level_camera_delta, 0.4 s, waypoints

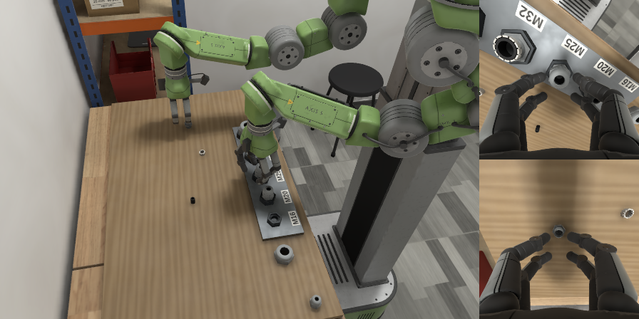R -169 771 922, 0 100 0, 18 0 -98, 25, tips 18 -21 147, 18 20 147, -18 20 147, -18 -20 147. L 54 766 694, 0 100 0, 66 0 -76, 41, tips 19 28 147, 18 -29 147, -18 -28 147, -18 28 146. Base. Camera 832, 1 72 69, 100 -1 0

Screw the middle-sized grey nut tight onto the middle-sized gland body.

R500500500500500500499t500500500i500501500m500500500r500501500 L515501495500394500499i500499500m500500500r500500500 B499500500
